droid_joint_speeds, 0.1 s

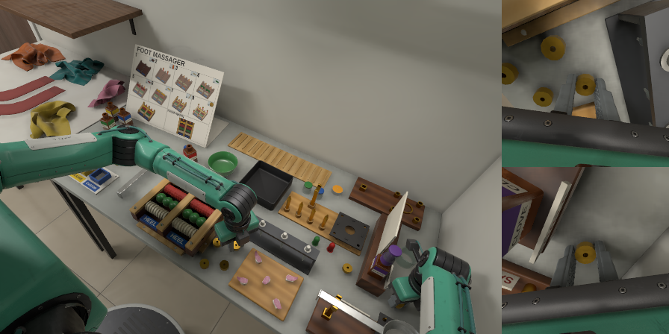R joints 86 67 -105 69 95 -72 -42, 604 -621 24, 0 0 -100, 69 -72 0, 26. L joints 70 -5 -87 84 69 -92 152, 475 -178 25, 0 0 -100, 90 -44 0, 24. Torso joints 605. Base. Camera 149 -403 780, 59 36 -73, 58 -81 6

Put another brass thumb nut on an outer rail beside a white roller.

[0.54, 0.12, -0.12, 0.19, 0.02, -0.41, 0.05, 1.00, 0.28, 0.00, 0.25, 0.18, 0.27, -0.30, 0.11, 1.00, -0.001, 0.000, 0.000, 0.00]
